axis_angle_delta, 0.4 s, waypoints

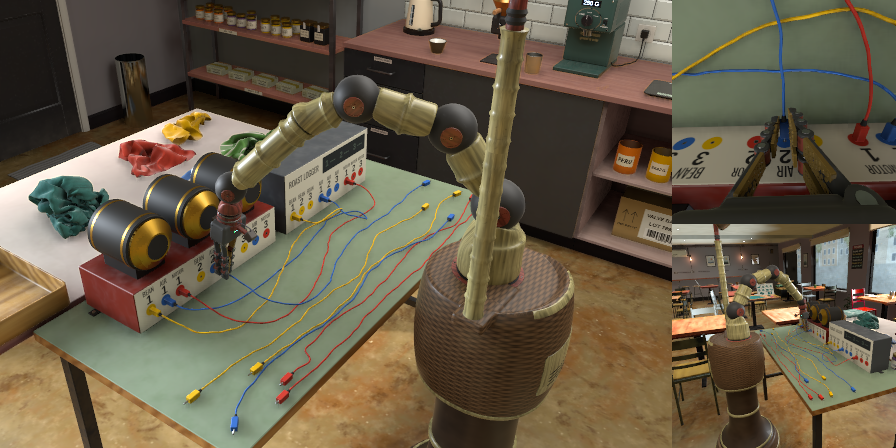R 675 320 69, 17 1 -98, -8 100 0, 13. Base. Camera -507 1333 1135, 53 -68 -51, -78 -62 1

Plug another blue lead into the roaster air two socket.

position: 1.2 0.2 0.3; rotation: 0.09 -1.00 0.01 1.9; gripper: 0.0
base: 0.0 0.0 0.0
